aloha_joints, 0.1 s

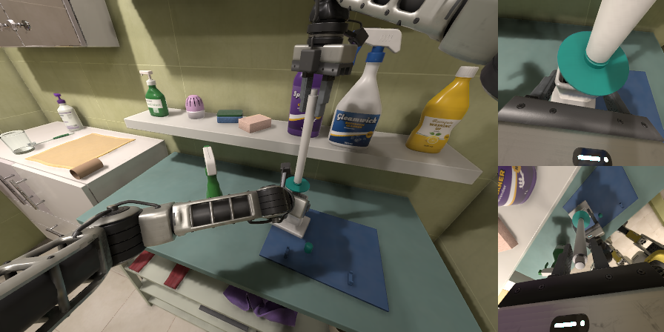R joints 119 10 -101 43 -66 107 -94, 549 -118 397, 0 0 -100, -79 -61 -1, 34. L joints 63 8 -81 85 -158 56 55, 549 -115 111, 67 -41 -61, -52 -85 0, 79. Torso joints 420. Base. Camera 129 4 512, 84 4 -55, 5 -100 0
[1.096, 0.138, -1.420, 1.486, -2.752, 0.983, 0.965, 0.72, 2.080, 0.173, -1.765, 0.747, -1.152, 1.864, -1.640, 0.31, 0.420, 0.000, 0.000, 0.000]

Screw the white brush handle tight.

[1.096, 0.139, -1.420, 1.487, -2.753, 0.983, 0.965, 0.64, 2.085, 0.173, -1.778, 0.748, -1.141, 1.859, -1.441, 0.13, 0.420, 0.000, 0.000, 0.000]
